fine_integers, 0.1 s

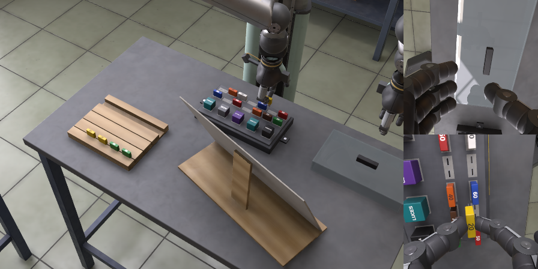R 427 -31 963, -7 2 -100, -88 46 7, 2, tips 0 -11 144, 23 87 141, 0 9 146, -23 80 144. L 587 279 1055, -6 3 -100, 89 -45 -7, 29, tips 0 24 145, 23 -23 147, 0 -23 147, -23 -23 147. Base. Camera 1553 -99 2075, -65 -8 -76, -11 99 -1
42682,-3143,96284,16004,-26396,-827,236,0,-1083,14401,2303,8699,14132,0,923,14559,-2303,7963,14416,58746,27935,105504,-26252,-16136,562,2946,0,2421,14479,2303,-2295,14692,0,-2295,14692,-2303,-2295,14692,0,0,0

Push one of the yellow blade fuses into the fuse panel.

42281,-1066,95010,16022,-26414,-864,0,0,1433,12936,2303,9015,13903,0,-2877,11959,-2303,7863,14516,58742,27893,105507,-26241,-16129,553,2977,0,2464,14490,2303,-2330,14701,0,-2330,14700,-2303,-2330,14700,2,8,4
